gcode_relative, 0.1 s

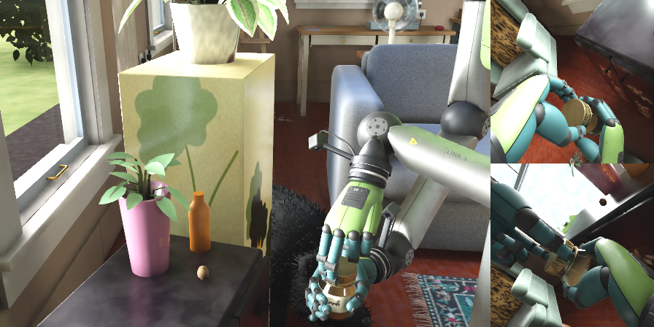R 379 148 8, 17 99 -3, 99 -17 2, 25, tips 14 28 121, 21 71 123, 4 64 123, -12 69 120, -27 85 110. L 378 120 59, 0 -1 -100, -53 -85 1, 45, tips 15 -16 124, 23 -75 126, 7 -77 126, -10 -43 56, -22 -42 51. Camera 523 795 492, 1 -93 -36, -100 -1 0

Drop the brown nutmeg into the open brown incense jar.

T1 G91 G1 X0.0 Y0.0 Z0.0 A0.0 B0.0 C0.0 S9.7
T2 G91 G1 X-0.1 Y0.3 Z1.7 A0.0 B-0.2 C4.7 S30.3
